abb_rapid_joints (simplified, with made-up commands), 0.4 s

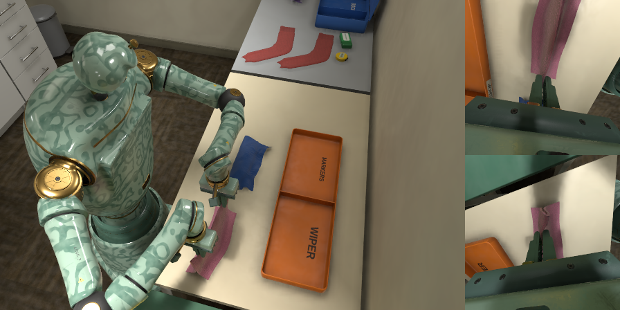R joints 84 52 -79 126 112 -114 24, 432 -208 106, 7 -1 -100, -99 8 -8, 4. L joints 85 8 -80 100 112 -123 37, 445 -32 107, 7 -2 -100, -99 7 -7, 4. Torso joints 235. Base. Camera 643 -586 1091, -17 60 -78, 96 26 -1
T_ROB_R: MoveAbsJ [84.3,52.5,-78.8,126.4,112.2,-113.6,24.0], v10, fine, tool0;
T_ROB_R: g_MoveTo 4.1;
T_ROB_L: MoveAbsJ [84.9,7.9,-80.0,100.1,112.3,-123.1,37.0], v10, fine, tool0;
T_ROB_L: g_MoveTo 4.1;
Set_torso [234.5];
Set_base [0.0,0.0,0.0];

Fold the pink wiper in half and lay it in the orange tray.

T_ROB_R: MoveAbsJ [92.7,46.4,-76.2,122.0,112.7,-118.0,25.6], v300, fine, tool0;
T_ROB_R: g_MoveTo 0.0;
T_ROB_L: MoveAbsJ [91.5,11.3,-76.1,101.5,111.0,-126.8,36.9], v300, fine, tool0;
T_ROB_L: g_MoveTo 0.0;
